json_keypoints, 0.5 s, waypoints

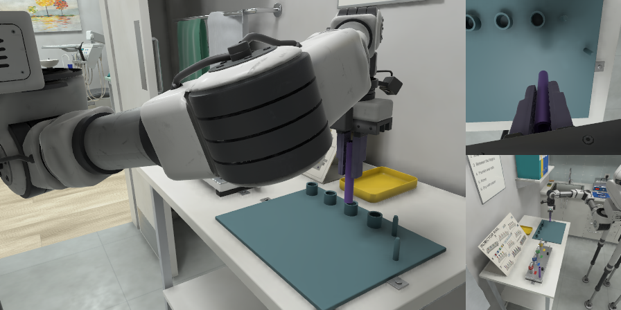R 665 -195 138, 0 -1 -100, 4 -100 1, 14. Base. Camera 155 -544 370, 57 76 -32, 79 -61 -5
{"arm": {"points": [665.3, -193.6, 257.6, 664.4, -177.6, 137.4, 665.9, -211.8, 137.7]}, "base": [0.0, 0.0, 0.000]}

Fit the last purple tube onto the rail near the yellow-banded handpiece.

{"arm": {"points": [647.3, 1.3, 269.8, 646.4, 15.3, 149.8, 647.7, -13.9, 149.9]}, "base": [-0.1, -0.1, 0.000]}
